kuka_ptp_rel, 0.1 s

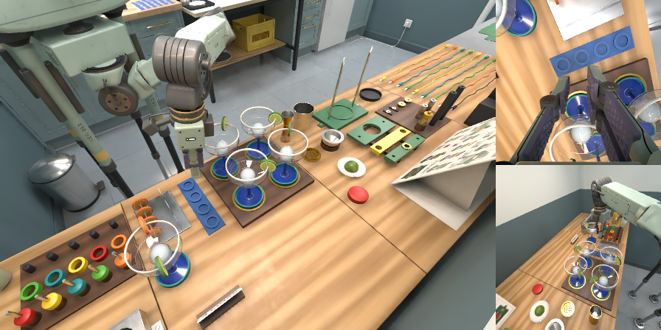R joints -55 113 73 106 56 96 69, 644 -53 203, -8 -10 -99, -80 60 0, 21. Torso joints 606. Base. Camera 986 -236 605, -46 49 -74, 76 64 -5

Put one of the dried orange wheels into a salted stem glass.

PTP_REL {A1 0.96, A2 -0.56, A3 -0.57, A4 3.57, A5 1.03, A6 -1.28, A7 -7.14}
